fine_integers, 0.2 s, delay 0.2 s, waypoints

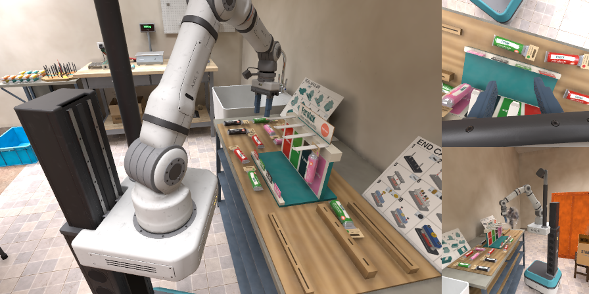R 291 477 1127, -3 -14 -99, -66 75 -8, 51. Base. Camera 289 -429 1491, -15 85 -51, 98 18 -1
29096,47700,112712,10711,-28636,1823,5126,0,0,0

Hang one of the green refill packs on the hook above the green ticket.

27241,46275,110461,14954,-26588,1979,5126,-22,10,-9
